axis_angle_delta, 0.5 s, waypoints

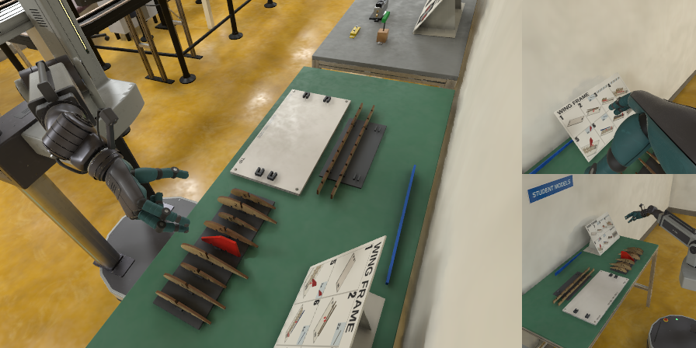R 667 -237 341, 66 50 -57, 55 -83 -9, 93, tips 15 -10 122, 24 103 119, 6 105 123, -9 32 79, -18 32 71. Base. Camera 1001 -487 794, -36 57 -74, 90 41 -12

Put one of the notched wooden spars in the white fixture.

position: -0.1 0.0 -0.1; rotation: 0.97 0.22 0.13 0.1; thumb: 0.0 0.0 0.0; index: 0.0 0.0 0.0; middle: -0.1 0.0 0.0; ring: 0.0 0.0 -0.1; little: 0.1 0.0 0.0
base: -1.2 5.1 0.0
